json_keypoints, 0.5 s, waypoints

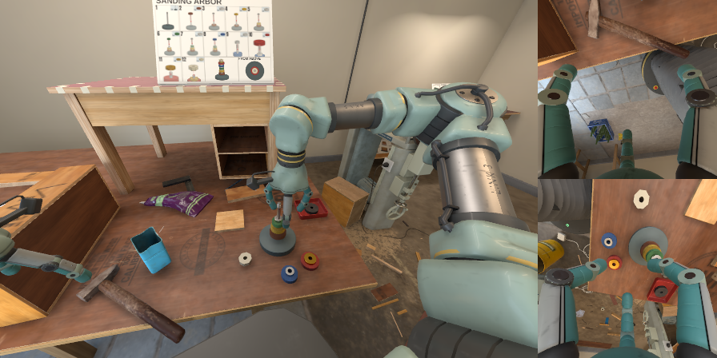R 403 -228 968, 1 0 -100, 85 -52 1, 65, tips 0 -41 146, 35 20 147, -35 20 146. L 398 269 986, 0 0 -100, 0 -100 0, 142, tips 0 82 147, 71 -41 147, -71 -41 147. Base. Head -25 33. Camera 106 -37 1301, 76 -35 -55, -42 -91 0
{"right": {"points": [401.7, -228.2, 1088.4, 366.5, -206.1, 968.2, 438.6, -250.5, 968.7], "thumb": [0.0, -40.8, 146.3], "index": [34.7, 20.1, 146.5], "middle": [-34.8, 19.9, 146.2]}, "left": {"points": [397.9, 268.9, 1105.8, 397.7, 187.7, 985.9, 397.7, 349.8, 985.7], "thumb": [0.0, 82.0, 146.6], "index": [71.1, -41.0, 146.5], "middle": [-71.1, -41.1, 146.5]}, "base": [0.0, 0.0, 0.000], "head": [-0.436, 0.577]}

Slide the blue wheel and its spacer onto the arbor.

{"right": {"points": [345.5, -217.3, 993.6, 313.0, -189.5, 873.7, 377.3, -245.1, 873.5], "thumb": [0.0, -40.9, 146.3], "index": [34.9, 20.3, 146.5], "middle": [-34.5, 19.6, 146.2]}, "left": {"points": [398.3, 268.8, 1105.6, 398.2, 187.7, 985.6, 398.2, 349.8, 985.5]}}
